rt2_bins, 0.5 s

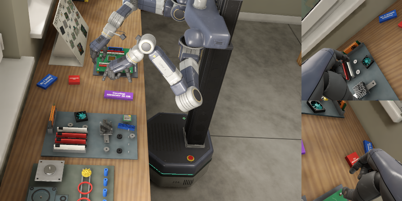R 527 63 109, 0 1 -100, 80 60 0, 19, tips 15 23 124, 15 71 126, 6 43 74, -10 40 66, -21 39 59. L 432 393 252, 1 1 -100, -100 0 -1, 72, tips 15 13 123, 15 -106 123, 6 -43 74, -10 -40 66, -21 -39 59. Base. Camera 460 1696 1293, -11 -74 -66, -99 5 11

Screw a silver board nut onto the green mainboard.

0 128 129 128 128 128 128 202 128 128 128 128 128 128 128 128 128 128 128 128 128 128 128 128 129 128 128 128 128 63 128 128 128 128 128 128 128 128 128 128 128 128 128 128 128 118 189 116
